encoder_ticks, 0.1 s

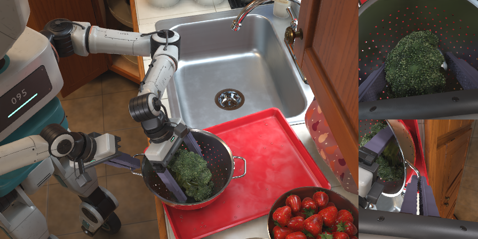R joints 123 23 -113 110 -75 36 -44, 447 76 299, 24 55 -80, -72 -45 -53, 5. L joints 84 33 -75 98 62 -94 71, 575 154 243, 43 7 -90, 17 -99 0, 113. Torso joints 346. Camera 1023 -385 1287, -43 50 -75, 80 60 -7
3445,2307,760,3299,1198,2460,1548,5,3009,2421,1189,3168,2753,977,2854,113,346

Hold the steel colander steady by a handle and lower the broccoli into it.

3444,2307,760,3299,1199,2460,1546,2,3016,2420,1194,3173,2761,965,2857,113,346
